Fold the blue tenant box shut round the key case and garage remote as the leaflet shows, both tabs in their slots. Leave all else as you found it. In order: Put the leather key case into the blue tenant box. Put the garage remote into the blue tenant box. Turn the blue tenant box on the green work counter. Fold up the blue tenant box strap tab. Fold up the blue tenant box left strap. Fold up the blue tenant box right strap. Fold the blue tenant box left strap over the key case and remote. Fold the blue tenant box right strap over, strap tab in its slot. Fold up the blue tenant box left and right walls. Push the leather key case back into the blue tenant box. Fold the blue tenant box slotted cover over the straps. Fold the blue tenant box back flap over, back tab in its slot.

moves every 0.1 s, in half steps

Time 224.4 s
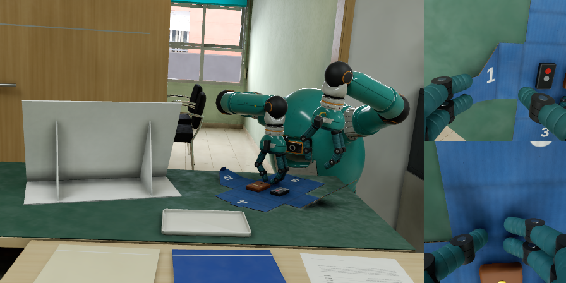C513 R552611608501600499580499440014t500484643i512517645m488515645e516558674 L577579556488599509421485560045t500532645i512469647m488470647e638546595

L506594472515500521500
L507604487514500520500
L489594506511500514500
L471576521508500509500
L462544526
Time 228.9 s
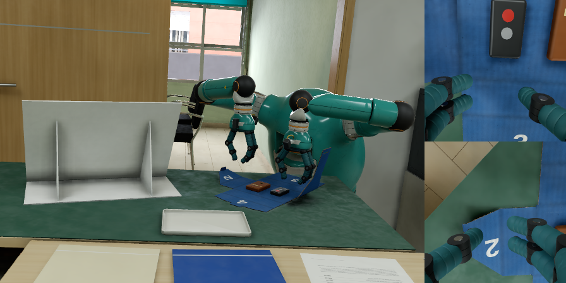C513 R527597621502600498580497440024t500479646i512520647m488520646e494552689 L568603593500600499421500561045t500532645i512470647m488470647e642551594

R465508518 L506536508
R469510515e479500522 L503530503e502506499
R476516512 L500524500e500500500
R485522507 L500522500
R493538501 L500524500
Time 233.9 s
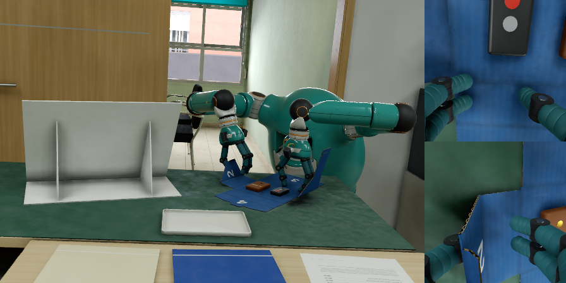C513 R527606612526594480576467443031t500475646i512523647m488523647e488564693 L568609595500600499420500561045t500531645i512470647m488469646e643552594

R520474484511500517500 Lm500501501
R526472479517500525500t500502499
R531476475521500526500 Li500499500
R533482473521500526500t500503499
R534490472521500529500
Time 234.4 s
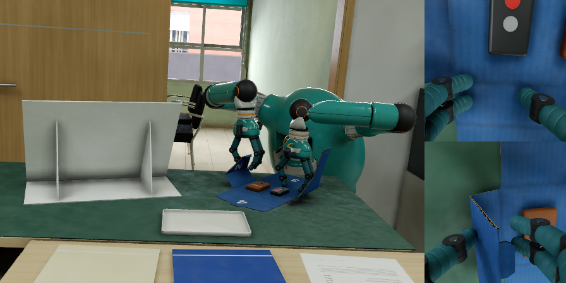C513 R533599607507600496580492440031t500474646i512523647m488523647e506554679 L568609595500600499420501561045t500532645i512470646m488469646e643552594

R535494474520500528500t500503499
R523496484512500518500t500503499
R508500494
Rt500503500
Lt500502502i500499501m500501502
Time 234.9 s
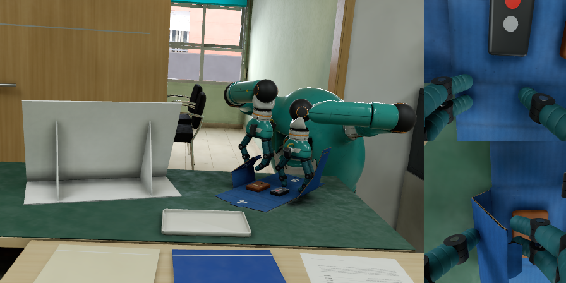C513 R537598604493600505580509440029t500477645i512523647m488523647e523551672 L568609595500600499420500561045t500532645i512470646m488469646e643552594

Li500499501
Rt500501500
hold
Rt500499501i500502500m500501500
R488494504495500491500t500496501i500503500m500503500
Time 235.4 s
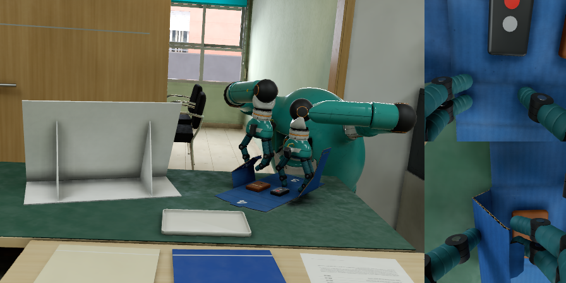C513 R538597604493600505580508440029t500477646i512523647m488523647e522551672 L568608595499600499421500561045t500531646i512470647m488469647e643552594

R476478515486500480500t500495501i500503500e419490537
R476454515488500482500t500496500e437478536 L500524500t500503500
R489432506e491466515 L500522500
R494444502495500494500t500500499 L502504499i500499500
R485474510490500488500 L502476499m500501501
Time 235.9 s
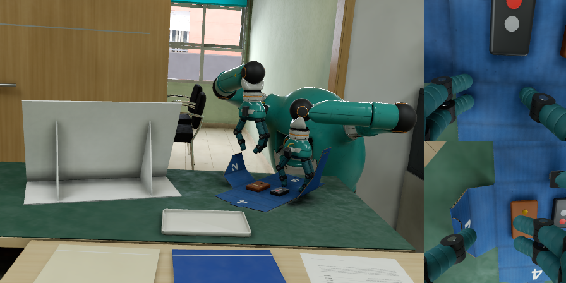C513 R534585607505600495580493440036t500473646i512526647m488526647e512545679 L569608594500600500421500561047t500534646i512469647m488471648e643551594

R471492518489500483500 L507438505t500500499
R472492520488500482500 L516408510t500498500i500501500m500499499
R477494519488500482500 L529406507503500503500i500501500
R477494519488500482500 L536418497506500508500t500498500
R475494517488500482500 L544438482513500515500
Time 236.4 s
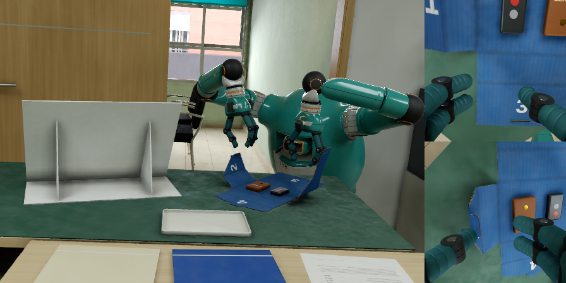C513 R527583612522596483577472442036t500473645i512526647m488526647e495549689 L575586595495600503421494561045t500532646i512469647m488470647e649545596

R473494517486500483500 L550454467519500523500
R475496517486500483500 L556466457521500526500
R477500519488498482500e459522541 L557472456523500528500
R475508517488498482500e460522543 L556484457523500528500
R477514516488500482500e463530543 L554500456521500529500e537508511
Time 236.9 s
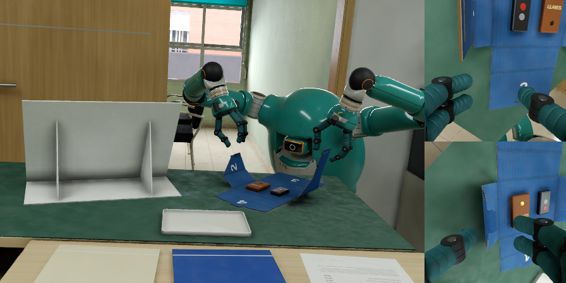C513 R521583616538588471571453448036t500473645i512526647m488526647e483555701 L590578584470593523427462556045t500531646i512470647m488470647e669547602

R479518515488500482500 L556510457521500529500e558508527
R479520515488500482500 L557514459522500531500
R480518516488500482500 L551516455523500528500
R477522516488500482500 L542524453523500528500
R480522514486500483500 L524532450523500528500
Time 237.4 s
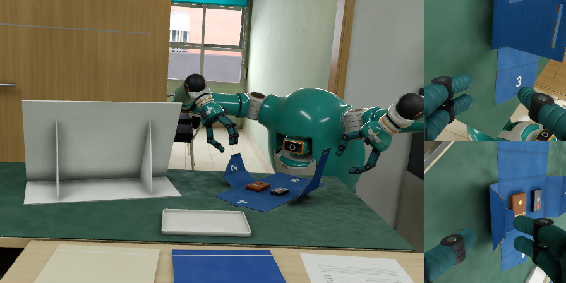C513 R515587620552576461561435454036t500473645i512526647m488526647e475565712 L603582572446574541442432545045t500531646i512470647m488470647e680550606

R485526513486500483500 L507542448521500526500
R494532505488498482500 L483544457516500523500
R500538497488498482500 L465540467510500515500
R508542494488500482500 L451536475508500509500
R509544492486500483500 L447532479505500506500
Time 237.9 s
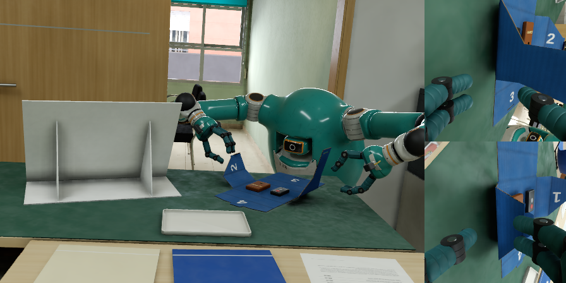C513 R515597621563561453549421463036t500473645i512526647m488526647e472578720 L595592563436558550454419536045t500531646i512470647m488470647e670558599

R506530495490500488500 L461520488503498503500
L485508494
hold
R502500499 L500500500500500500500
hold
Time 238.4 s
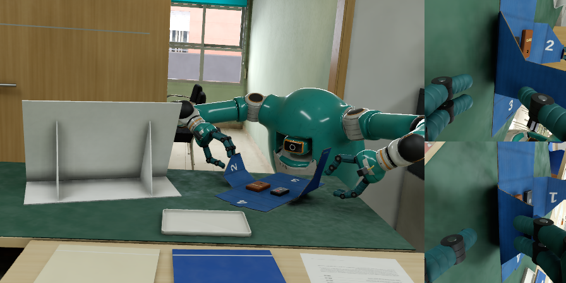C513 R516599620566557451546418466036t500473645i512526647m488526647e472583721 L591594561435557550455418535045t500531646i512470647m488470647e666560597

hold
hold
R500500503 L501500502
R501500502 L504498502
R501500502
L500500500
